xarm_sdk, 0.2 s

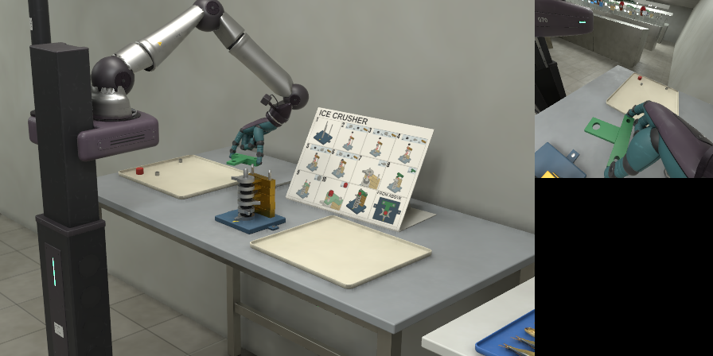R 440 -111 142, -40 -6 -92, -15 99 0, 64, tips 15 -6 124, 16 99 125, 6 45 63, -10 43 56, -22 41 51. Base. Camera -1142 -1862 813, 66 69 -30, 72 -69 0
arm.set_servo_cartesian([440.2, -111.1, 142.2, 179.9, -23.8, -171.4])
arm.set_gripper_position(563)
arm.move_thumb(15.1, -6.3, 124.3)
arm.move_index(15.7, 99.4, 125.0)
arm.move_middle(6.4, 45.1, 63.0)
arm.move_ring(-9.9, 43.1, 55.6)
arm.move_little(-21.8, 41.3, 51.2)
base.move(0.0, 0.0, 0.0)

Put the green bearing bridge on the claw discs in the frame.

arm.set_servo_cartesian([411.4, -170.6, 170.7, 179.9, -23.8, -175.9])
arm.set_gripper_position(427)
arm.move_thumb(16.3, 24.9, 126.0)
arm.move_index(16.4, 68.9, 126.9)
arm.move_middle(6.4, 45.2, 63.0)
arm.move_ring(-10.1, 43.4, 55.3)
arm.move_little(-21.1, 40.5, 51.4)
base.move(0.0, -0.1, 0.0)
